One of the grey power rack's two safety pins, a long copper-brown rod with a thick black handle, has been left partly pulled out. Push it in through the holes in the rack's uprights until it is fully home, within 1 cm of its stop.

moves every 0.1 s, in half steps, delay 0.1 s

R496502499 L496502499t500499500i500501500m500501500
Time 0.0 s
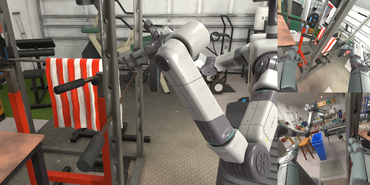C522 R524566554484515402404519519126t500425646i512574647m488574647e616603614 L503538439450527582571458557126t500575645i512426647m488426647e573606380

R496502499 L491510497494502499500t500497501i500502501m500502501
L483522497484504498500t500491503i500507502m500507502
L475536496474506502500t500498501i500502501m500502501
L465548497466508505500t500490503i500508502m500508502
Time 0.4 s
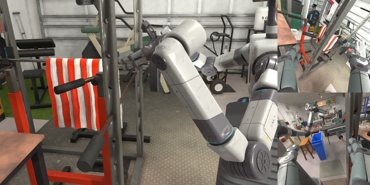C522 R524566554484515402404519519126t500425646i512574647m488574647e616603614 L501540439452533581572462558123t500570647i512430648m488430648e573604378

L461560496462508506500t500502498i500500499m500500499
L459568494460506506500t500495501i500504501m500504501
L458572492461506508500t500485502i500511502m500511502
L458572492461506510500t500500499i500499500m500499500
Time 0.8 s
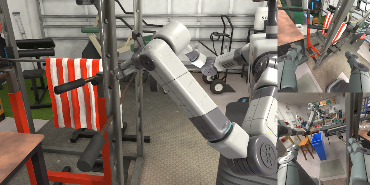C522 R524566554484515402404519519126t500425646i512574647m488574647e616603614 L494553438454552572576482562115t500566648i512434648m488434648e573598374

L460572492463506510500t500494500i500505500m500505500
L462572492463506510500t500508496i500494497m500494497
L462576490463506512500i500498497m500498497
L462576490464506514500t500497499i500500499m500500499
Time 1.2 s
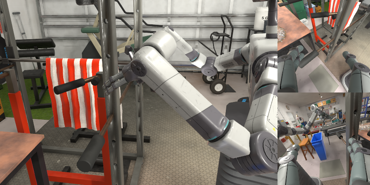C522 R524566554484515402404519519126t500425646i512574647m488574647e616603614 L486569436453567557580506560109t500563647i512436648m488436648e574594371

L464576491466506513500t500486502i500509502m500509502
L464576491464508516500t500499500i500499500m500499500e508502497
L464576489466508517500t500503499i500498499m500498499
L464578487466508517500t500500499i500501500m500501500
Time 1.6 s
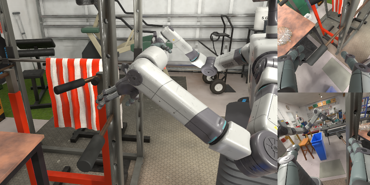C522 R524566554484515402404519519126t500425646i512574647m488574647e616603614 L479585434448574542581529551103t500558647i512438648m488438648e576593370

L466578489466510517500t500503499i500499499m500499499
L466576487466512517500t500490501i500508501m500508501
L466578487468512517500t500502499i500500499m500500499
L466578487468512517500t500497500i500501500m500501500
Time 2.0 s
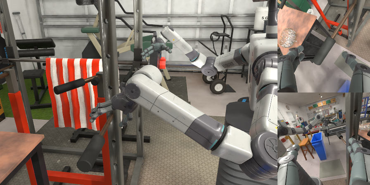C522 R524566554484515402404519519126t500425646i512574647m488574647e616603614 L472601431441576528579550535098t500556647i512441648m488441648e578594369

L464576487468514517500t500488500i500508501m500508501e510508498
L462574488468516517500t500499500i500501500m500501500e506510501
L460574488468516517500t500492500i500508500m500508500
L460574488468516517500t500507499i500498499m500498499
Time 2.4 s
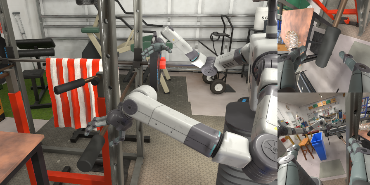C522 R524566554484515402404519519126t500425646i512574647m488574647e616603614 L465616428434573517575565512090t500552646i512444648m488444648e580596369

L460566488472516514500t500502499i500499499m500499499
L462556490478516512500t500491500i500507500m500507500
L469544493487512508500t500499500i500500499m500500499
L473532494494506503500t500493500i500506500m500506500
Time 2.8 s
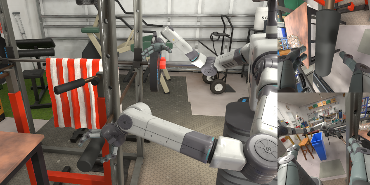C522 R524566554484515402404519519126t500425646i512574647m488574647e616603614 L457629426428569512568573491083t500548646i512448647m488448647e578597371

L479524495t500503499i500501499m500501499
L483514497t500500499i500504500m500504500
L491510497t500500499i500504500m500504500
Lt500489500i500510500m500510500
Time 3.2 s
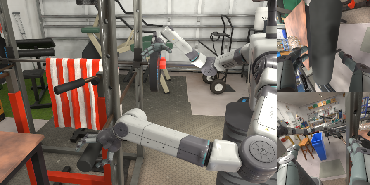C522 R524566554484515402404519519126t500425646i512574647m488574647e616603614 L454633426428568512567573489081t500549645i512451647m488451647e576599373

L496504499t500500501i500502500m500502500
Lt500492500i500507500m500507500
Lt500504500i500497500m500497500
hold
L496504499
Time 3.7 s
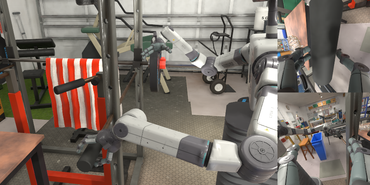C522 R524566554484515402404519519126t500425646i512574647m488574647e616603614 L454633425428568512567573489068t500542646i512457647m488457647e576599373

L493506497
hold
hold
L496504499
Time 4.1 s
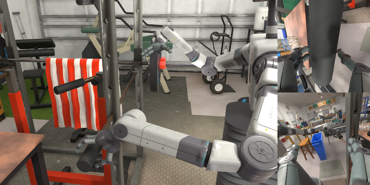C522 R524566554484515402404519519126t500425646i512574647m488574647e616603614 L453633425428568512567573489076t500547646i512454647m488454647e576599373

hold
Lt500498500i500501500m500501500
Lt500495500i500505500m500505500
hold
Lt500496500i500505500m500505500
Lt500496500i500505500m500505500
Lt500495500i500505500m500505500
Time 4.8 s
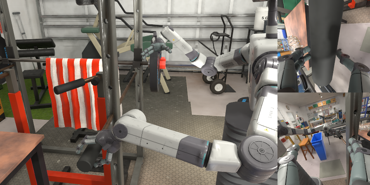C522 R524566554484515402404519519126t500425646i512574647m488574647e616603614 L453633425428568512567573489067t500542646i512458647m488458647e576599373

Lt500495500i500505500m500505500
Lt500495500i500505500m500505500
Lt500495500i500505500m500505500
Lt500495500i500505500m500505500
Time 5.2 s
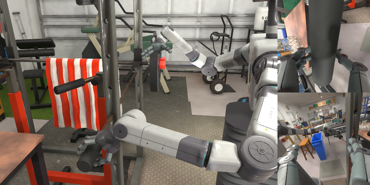C522 R524566554484515402404519519126t500425646i512574647m488574647e616603614 L453633425428568512567573489056t500537646i512464647m488464647e576599373

Lt500495500i500505500m500505500
Lt500495500i500505500m500505500
Lt500495500i500505500m500505500
Lt500494500i500506500m500506500
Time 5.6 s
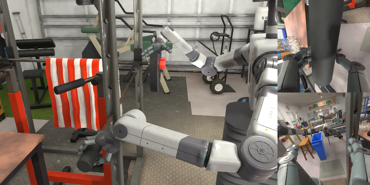C522 R524566554484515402404519519126t500425646i512574647m488574647e616603614 L453633425428568512567573489043t500530646i512470647m488470647e576599373

Lt500495499i500504499m500504499
Lt500482494i500514496m500513496
Lt500470487i500523492m500523492
Lt500466484i500527490m500527490
hold
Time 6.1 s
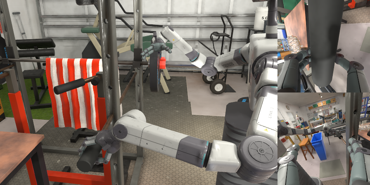C522 R524566554484515402404519519126t500425646i512574647m488574647e616603614 L453634425428568512567573489037t500527645i512472646m488472646e576599373

L500500510t500467485i500528490m500528490
L502500524
L507500547
L510500565
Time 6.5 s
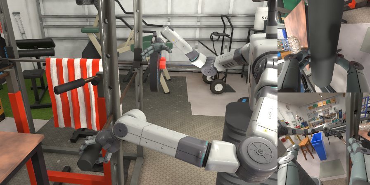C522 R524566553484515402404519519126t500425646i512574647m488574647e616603614 L453634427428568511567573489037t500526645i512472646m488472646e576600374

R496502503 L513500585
L515500597e474510526
L516500605e468512531
L516500603
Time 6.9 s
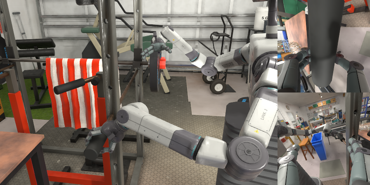C522 R524566554484515402404519519126t500425646i512574647m488574647e616603614 L456634444428568511567573489037t500526645i512473646m488473646e572603379

L516500603
R496500501 L516500603
L514500593
L512500579e474508540
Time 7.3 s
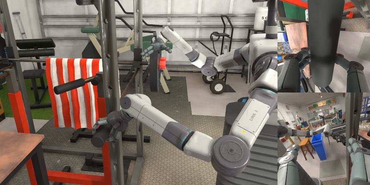C522 R524566554484515402404519519126t500425646i512574647m488574647e616603614 L459634464428568511567573489037t500526645i512473646m488473646e565608388

L509500559e476498528
L507500545
L505500534
L504500526
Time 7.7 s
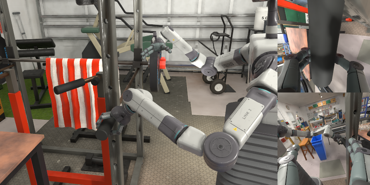C522 R524566554484515402404519519126t500425646i512574647m488574647e616603614 L461634475428568511567573489037t500526645i512473646m488473646e561609395

L503500520
hold
hold
R496504503 L502500512t500472488i500524492m500524492
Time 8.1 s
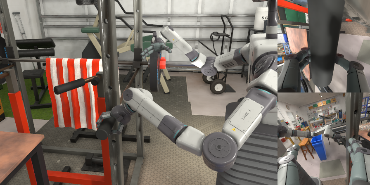C522 R524566553484515402404519519126t500425646i512574647m488574647e616603614 L461634475428568511567573489037t500526645i512473646m488473646e560610396

L501500508t500488497i500510498m500510498
L501500504t500501500i500500501m500500501
L500500500t500501500i500499500m500499500
R498500498 Lt500501500i500499500m500498500
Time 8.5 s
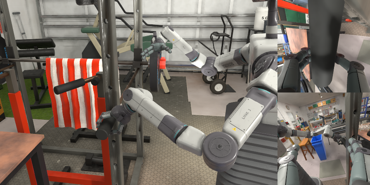C522 R524566554483515402404519519126t500425646i512574647m488574647e616603614 L461634475428568511567573489040t500529645i512471647m488471647e560609395

Lt500498499i500501499m500500499
L504496501t500500499i500499499m500499499
R495502497 L512490496t500508500i500492500m500493500
L527474492t500516500i500485500m500485500
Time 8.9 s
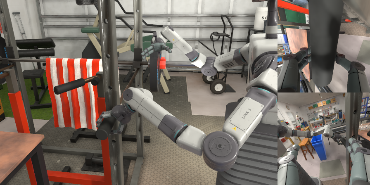C522 R524566554484515402404519519126t500425646i512574647m488574647e616603614 L461633475428568512567573489044t500531645i512469646m488469646e561609395

L547460487t500523499i500478499m500479499
L562452482t500518500i500481499m500479499e516478461
L571450475t500509501i500491500m500490500e521474454
L564458472i500499500m500498500e521470454
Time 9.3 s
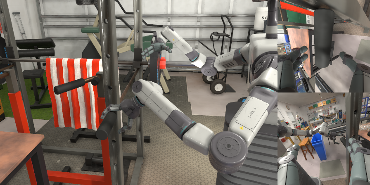C522 R525566554484515402404519519126t500425646i512574647m488574647e616603614 L473624472428568512567573489089t500553645i512447646m488447646e563605388

L551470474t500499500m500503500e518470461
L526486484t500499500
L507498493
hold
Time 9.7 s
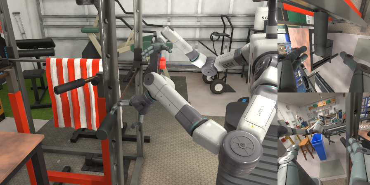C522 R524566554484515402404519519126t500425646i512574647m488574647e616603614 L482618468428568512567573489088t500553646i512448646m488448646e567600380

hold
hold
hold
hold
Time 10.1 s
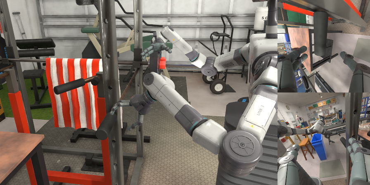C522 R524566554484515402404519519126t500425646i512574647m488574647e616603614 L482618468428568512567573489088t500553646i512448646m488448646e567599380

hold
hold
hold
hold
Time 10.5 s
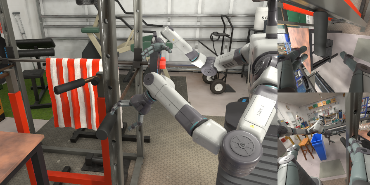C522 R524566554484515402404519519126t500425646i512574647m488574647e616603614 L482618468428568512567573489088t500553646i512448646m488448646e567599380

hold
hold
hold
hold
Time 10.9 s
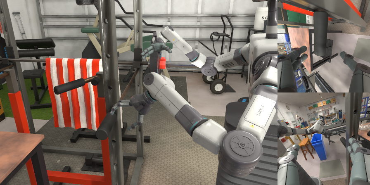C522 R524566554484515402404519519126t500425646i512574647m488574647e616603614 L482618468428568512567573489088t500553646i512448646m488448646e567599380

done
